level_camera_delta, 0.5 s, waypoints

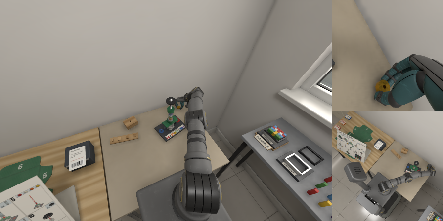R 96 736 704, -4 100 0, -76 -3 65, 19, tips 13 24 105, 18 56 105, 4 55 106. Base. Camera 750, 0 74 67, 100 0 0

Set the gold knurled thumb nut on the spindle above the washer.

R498420496500491500484t501515495i500491497m500493498 B500500500
